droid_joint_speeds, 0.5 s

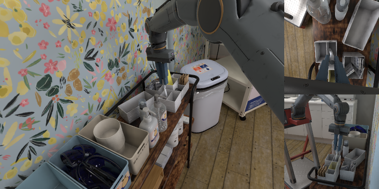R joints 13 53 55 -2 75 58, 805 -177 879, -6 -3 -100, 94 35 -7, 16. Torso joints 541. Camera 226 210 1297, 75 -33 -57, -49 -86 -14

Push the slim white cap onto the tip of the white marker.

[0.02, -0.01, 0.13, 0.00, -0.12, -0.01, 0.92, 0.000]
